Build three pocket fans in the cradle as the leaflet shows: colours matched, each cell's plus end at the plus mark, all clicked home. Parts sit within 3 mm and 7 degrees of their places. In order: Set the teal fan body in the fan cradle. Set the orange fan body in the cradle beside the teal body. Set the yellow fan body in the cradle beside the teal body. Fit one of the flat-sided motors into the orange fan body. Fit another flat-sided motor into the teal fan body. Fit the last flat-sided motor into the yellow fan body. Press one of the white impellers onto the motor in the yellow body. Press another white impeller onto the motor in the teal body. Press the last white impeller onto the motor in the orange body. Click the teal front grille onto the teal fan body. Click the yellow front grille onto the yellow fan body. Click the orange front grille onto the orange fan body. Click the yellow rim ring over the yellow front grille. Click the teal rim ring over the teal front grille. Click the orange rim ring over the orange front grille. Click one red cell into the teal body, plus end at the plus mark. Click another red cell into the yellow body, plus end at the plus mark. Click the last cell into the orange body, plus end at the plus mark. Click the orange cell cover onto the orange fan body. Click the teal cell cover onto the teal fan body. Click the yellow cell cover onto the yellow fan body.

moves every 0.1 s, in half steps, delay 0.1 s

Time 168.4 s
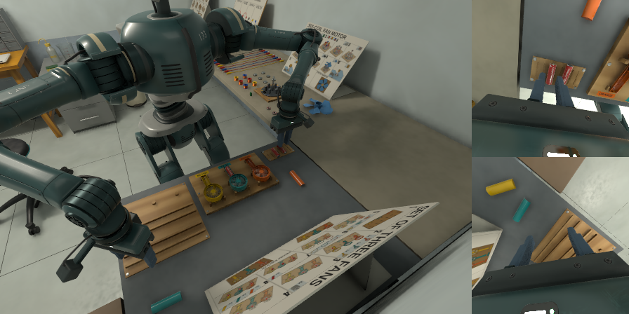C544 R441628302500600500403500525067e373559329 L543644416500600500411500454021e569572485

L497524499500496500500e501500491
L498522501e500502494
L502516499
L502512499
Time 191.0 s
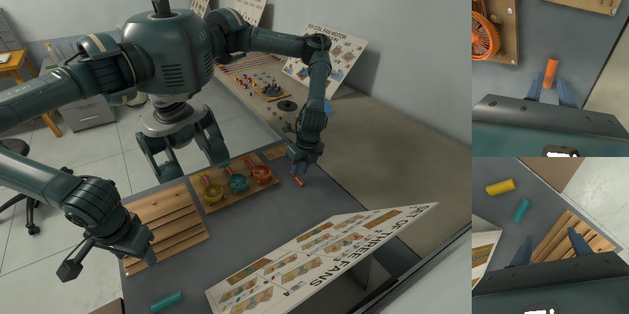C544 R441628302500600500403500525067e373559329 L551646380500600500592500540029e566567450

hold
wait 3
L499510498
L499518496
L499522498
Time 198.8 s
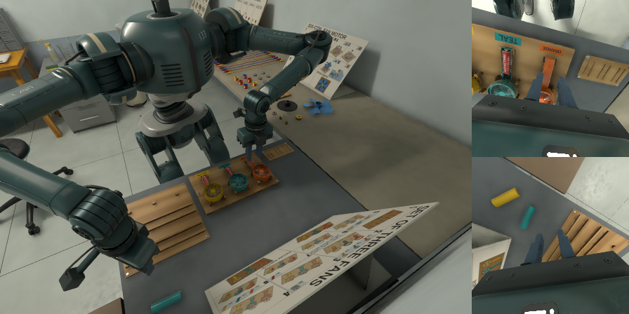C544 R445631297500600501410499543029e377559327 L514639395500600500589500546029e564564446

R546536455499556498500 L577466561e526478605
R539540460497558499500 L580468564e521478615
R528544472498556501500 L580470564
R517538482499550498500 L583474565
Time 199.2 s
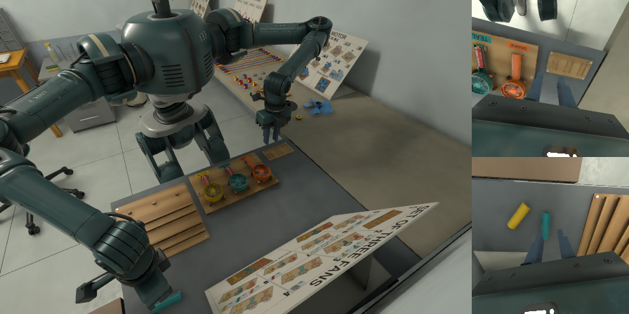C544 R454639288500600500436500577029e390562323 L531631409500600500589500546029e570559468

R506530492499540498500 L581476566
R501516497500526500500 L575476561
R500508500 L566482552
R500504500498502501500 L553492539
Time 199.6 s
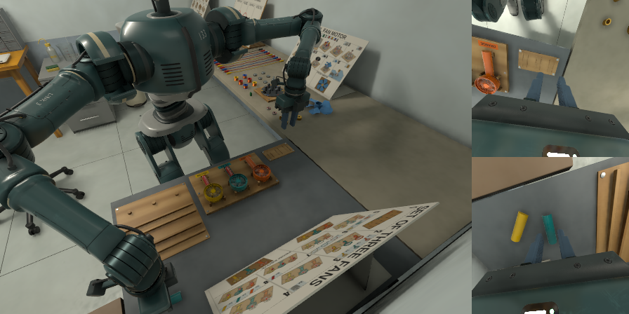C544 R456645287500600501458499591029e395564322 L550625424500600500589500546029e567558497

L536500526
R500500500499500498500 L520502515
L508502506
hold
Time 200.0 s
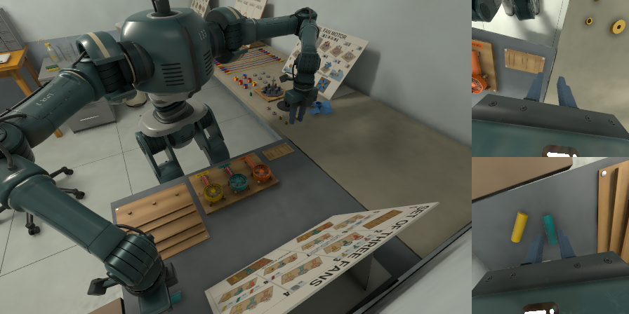C544 R456645287500600500458500591029e395564322 L555625428500600500589500546029e566559502

hold
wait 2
R497508499500502500500
R497518499
R497522499501502502500
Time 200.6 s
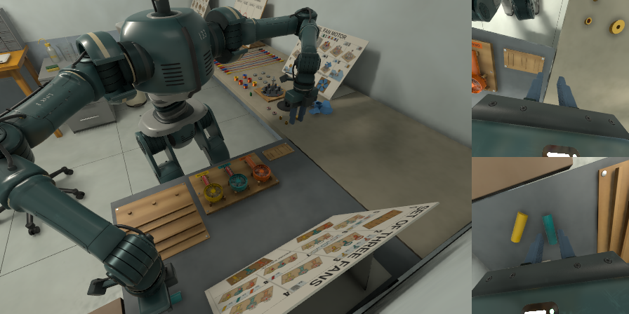C544 R455646286500600500459500591029e395564322 L555625428500600500589500546029e566559502

R500522500
R500516500
R500510500
R500506500
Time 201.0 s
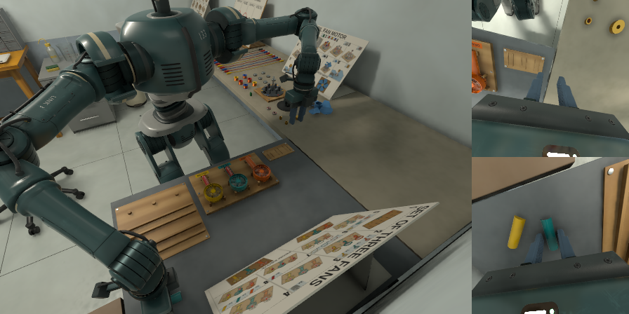C544 R455650286500600500460500591029e396566322 L555625428500600500589500546029e566559502

hold
R500502500
hold
hold
hold
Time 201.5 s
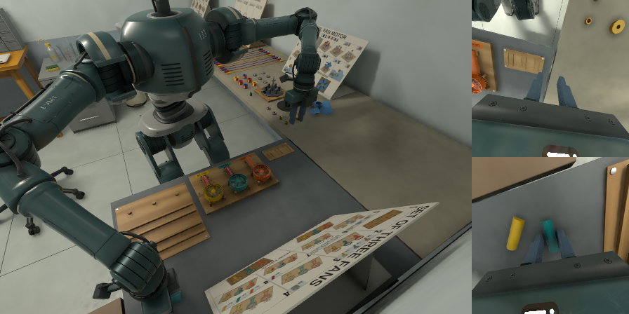C544 R455651286500600500459500591029e397567322 L555625428500600500589500546029e566559502

R500500500499500498471
hold
R500500500500500500500
hold
hold
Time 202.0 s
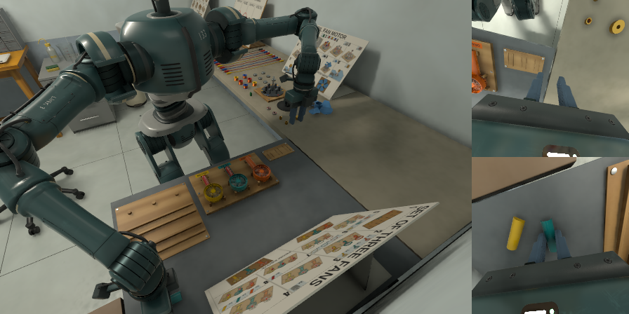C544 R455651286500600500459500591019e396567322 L555625428500600500589500546029e566559502

hold
R500486500
R501462502
R506446517500494500500
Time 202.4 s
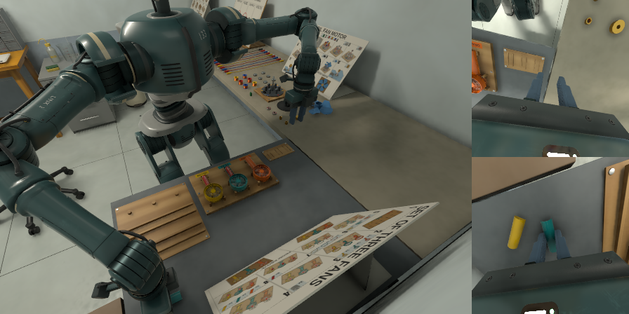C544 R455649286500600500459500591019e396566322 L555625428500600501589500546029e566559502

R516442543500484500500
R527454569500470500500
R533468588501458502500
R537480597503450501500
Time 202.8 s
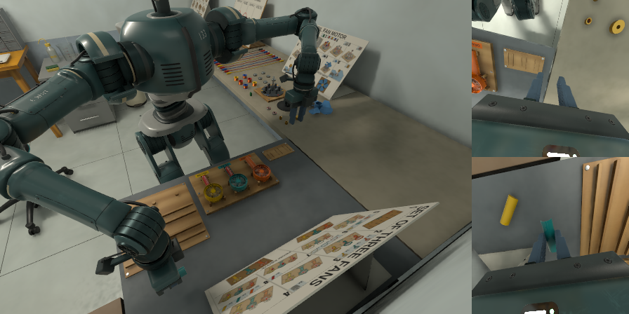C544 R459638298500600499445501583019e392561322 L555625428500600500589500546029e566559502

R538486601502448499500
R538490603502448499500e522486497
R538490603500448500500e532488496 Le500496500
R538488603500448500500e540492495
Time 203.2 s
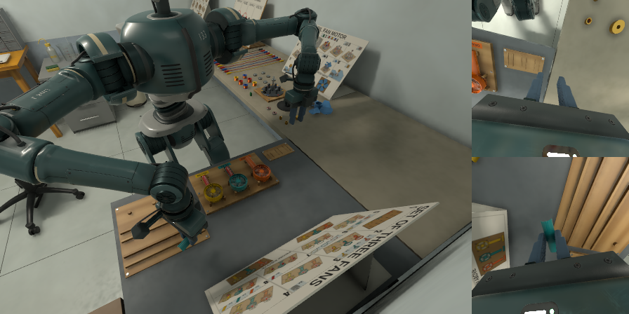C544 R468635320500600500417500555019e395559322 L555625428500600501589500546029e566559502

R538488601502448499500
R536490602502448499500
R536490602502448499500
R538490601500448500500
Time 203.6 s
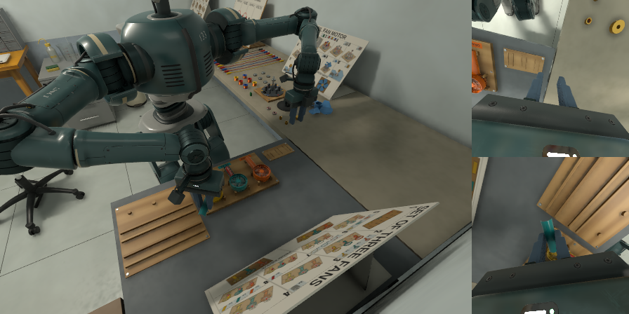C544 R476632342500600500402500518019e405558321 L555625428500600500589500546029e566558502

R538490603500448500500
R538490603502448499500e586490511
R538490603502448499500
R538496601500454500500
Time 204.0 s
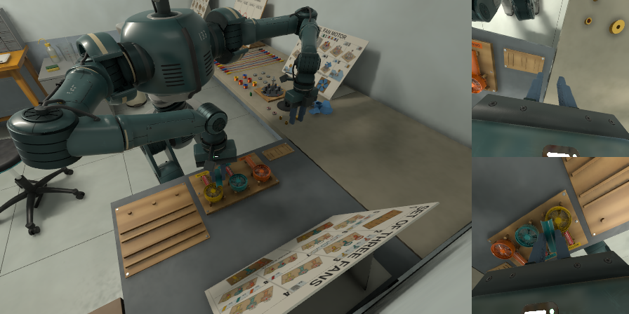C544 R484630365500600500402500478019e422557322 L555625428500600501589500546029e566558501

R535504600500464500500
R527522575502478499500
R513548534502492499500
R502556506
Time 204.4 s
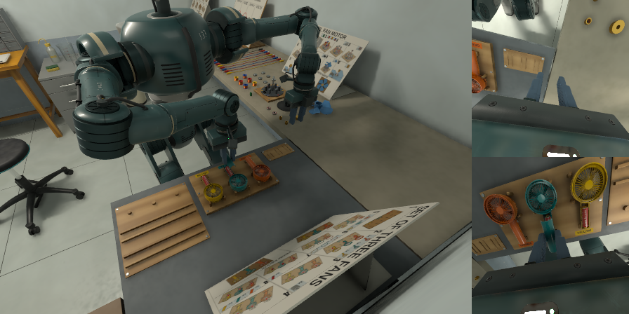C544 R491635383500600500410500456019e443560329 L555625428500600500589500546029e566558501

R498544501 L500500500
R500526500
R500512500
hold
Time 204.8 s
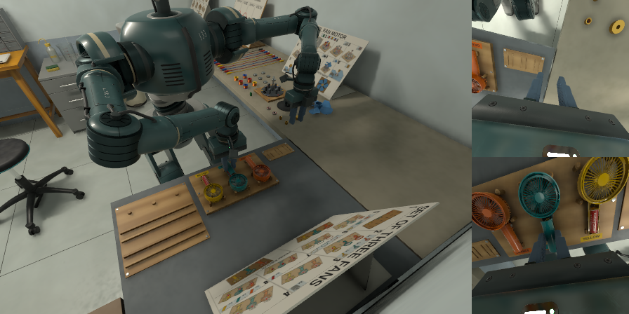C544 R491642383500600500410500457019e444564330 L555625428500600500589500546029e566558502

hold
R500500500
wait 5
R503506495
R504512492
R502514493
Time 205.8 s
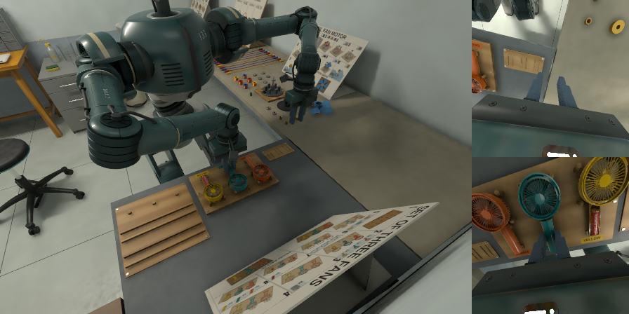C544 R491643382500600500410500457019e443565330 L555625428500600500589500546029e566558502

R501514496500498500500
R500514500
R501512502500500500500
R500510500
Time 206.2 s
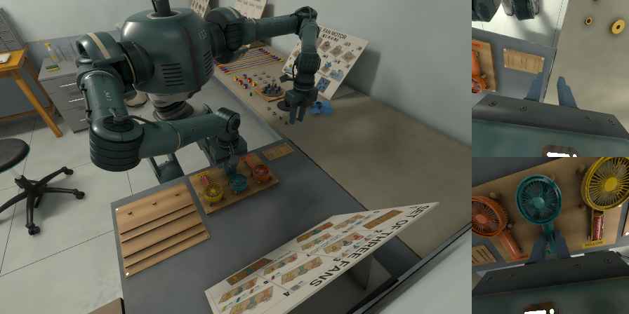C544 R491646382500600500410500456019e444566330 L555625428500600500589500546029e566558502

R500514500
R500516500
R500516500
hold
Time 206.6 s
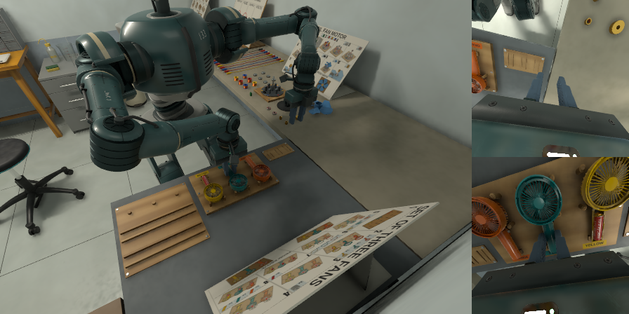C544 R491646382500600499410500456019e444567330 L555625428500600500589500546029e566558502

hold
R500510500
R500504500
R500502500e503496501
R500500500e503494501
R500500500500498500500
R500500500500496500500
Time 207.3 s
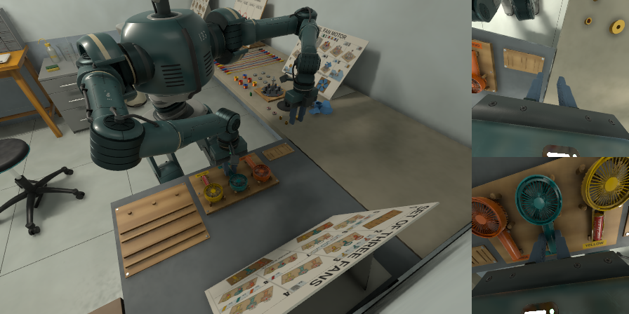C544 R491646382500600500410500456019e444566330 L555625428500600500589500546029e566558502

hold
hold
hold
R501500502500500500510
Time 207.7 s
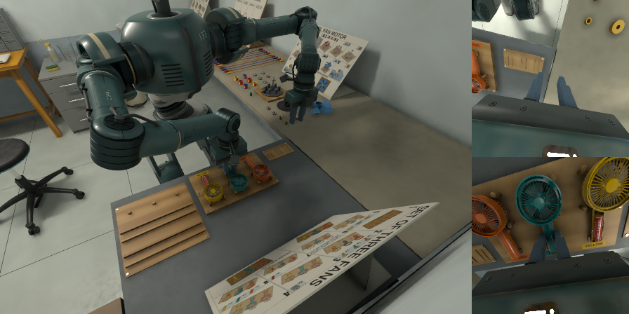C544 R491646382500600500411500455019e444566330 L555625428500600500589500546029e566558502

hold
R500500500
hold
R500486500
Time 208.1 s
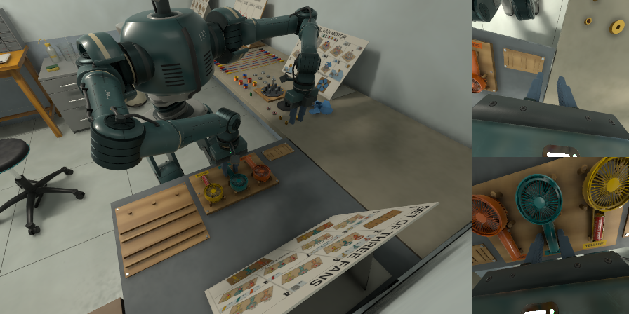C544 R491646382500600500411500455029e444566330 L555625428500600500589500546029e566558502

R500462500
R497444491500506500500
R492436471500518500500
R486448444500532500500
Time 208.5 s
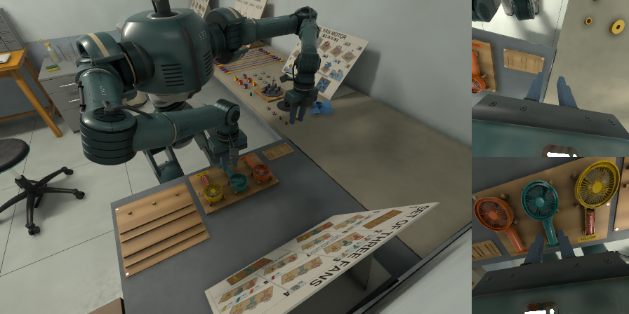C544 R491637380500600500409500458029e442562329 L555625428500600500589500546029e566558502

R477472417501544502500
R469490401501550502500
R467498393500554500500
R469502394500554500500e420492487
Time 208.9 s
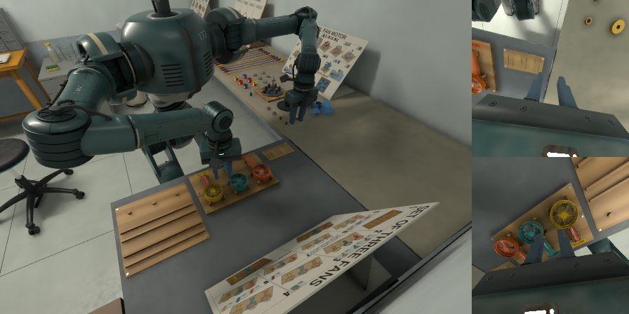C544 R485631362500600500400500491029e427557323 L555625428500600500589500546029e566558502

R469502394498554501500e428492492
R469500394498554501500
R469500394500554500500
R469500394500554500500
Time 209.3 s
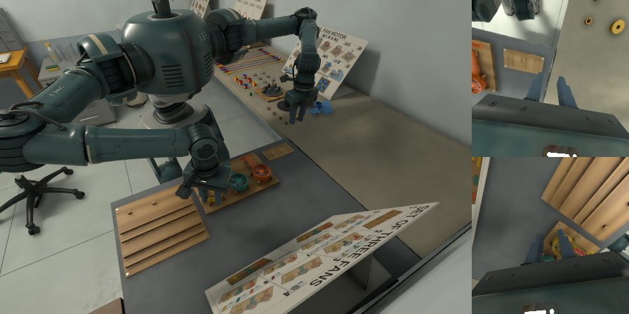C544 R478631336500600500407500537029e407557321 L555625428500600500589500546029e566558502

R467500395499554503500
R467500395498554501500
R468502392498554501500
R469502394500552500500e482502502
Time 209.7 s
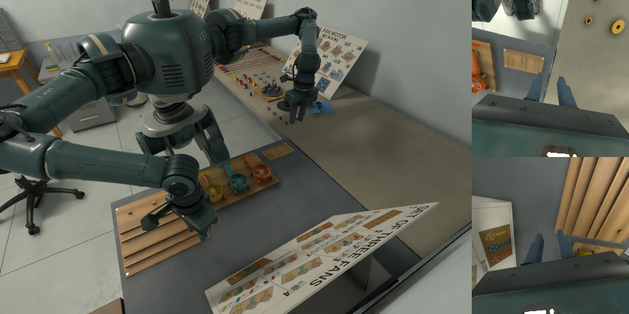C544 R471631315500600500426500568029e400558321 L555625428500600500589500546029e566558502

R467500395500552500500e490500501
R467500395498554501500
R467502395498554501500
R470510396498554501500
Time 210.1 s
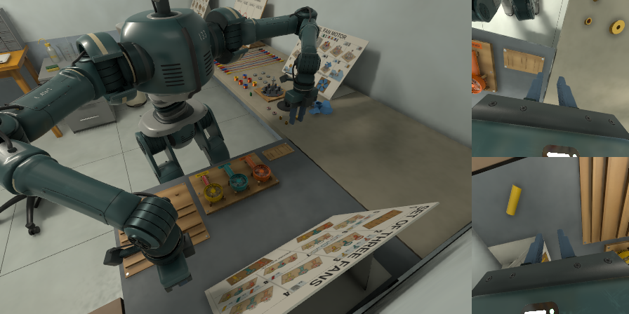C544 R463631289500600501464500593029e398559321 L555625428500600500589500546029e566558502

R471522400498554501500
R476538415498552501500
R483552442498552501500
R491552467498548501500
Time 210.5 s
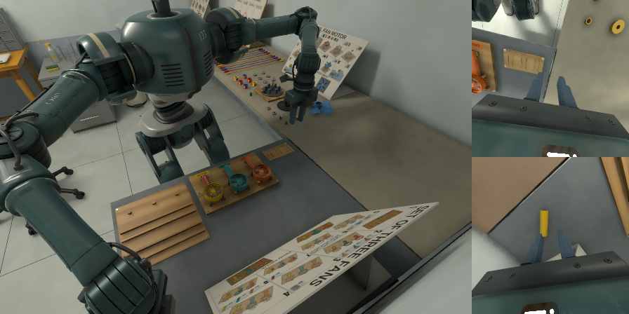C544 R458637272500600501500499600029e404563321 L555625428500600500589500546029e566558502

R497538486497538499500
R501524496499524498500
R500512500500510500500
R503504501
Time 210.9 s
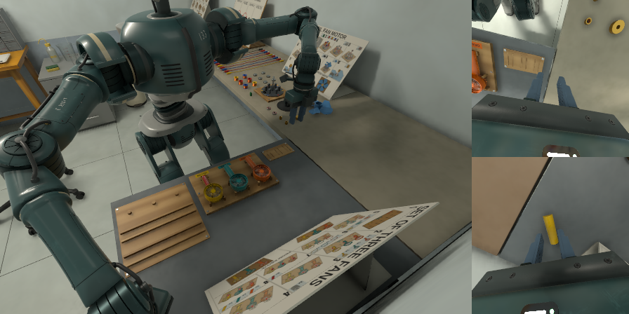C544 R457644269500600501525499597029e408568321 L555625428500600500589500546029e566558502

R500502500498500501500
hold
R500500500
hold
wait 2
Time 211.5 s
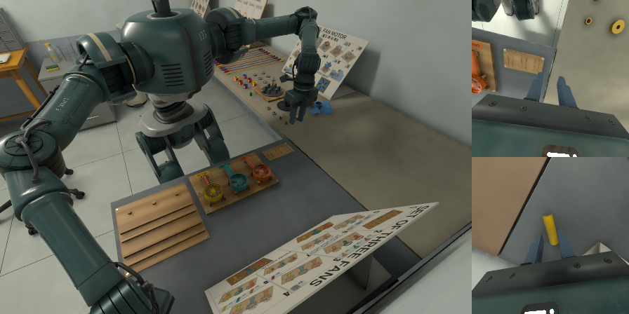C544 R458645269500600500525500597029e408568321 L555625428500600500589500546029e566558502

hold
R501508502500498500500
R499518504
R499524503500498500500
R500522500
R500516500
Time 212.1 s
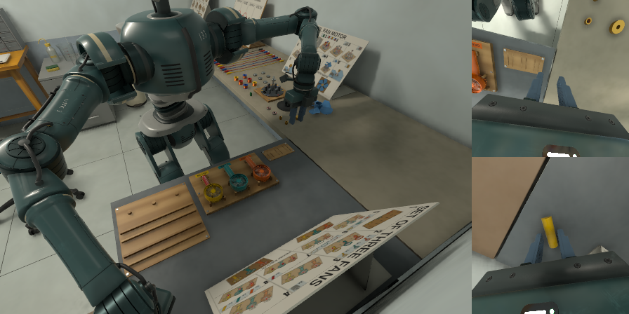C544 R457648270500600500524500597029e408570321 L555625428500600500589500546029e566558502

R500512500
hold
R500502500
hold
